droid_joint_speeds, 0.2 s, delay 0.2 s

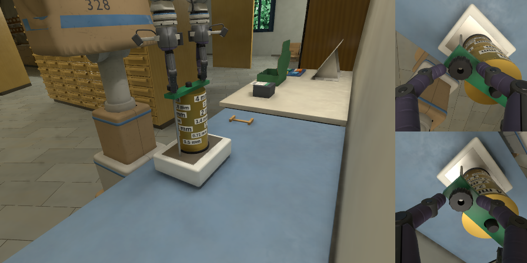R joints 112 -2 -123 92 -55 20 49, 380 -76 315, 1 0 -100, -72 70 -1, 40, tips 0 -29 146, 0 28 147. L joints 105 1 -113 90 -68 15 -48, 378 78 315, 0 0 -100, 68 -73 0, 39, tips 0 28 146, 0 -28 147. Torso joints 668. Base. Camera 783 -530 461, -52 73 -44, 83 56 -6

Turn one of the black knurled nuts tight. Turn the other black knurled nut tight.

[0.02, 0.00, -0.03, 0.01, 0.04, 0.03, -2.08, 0.68, 0.000, 0.000, 0.000, 0.000, 0.000, 0.000, -0.01, 0.02, 0.03, 0.00, -0.02, -0.01, 2.08, 0.68, 0.000, 0.000, 0.000, 0.000, 0.000, 0.000, -0.001, 0.000, 0.000, 0.00]
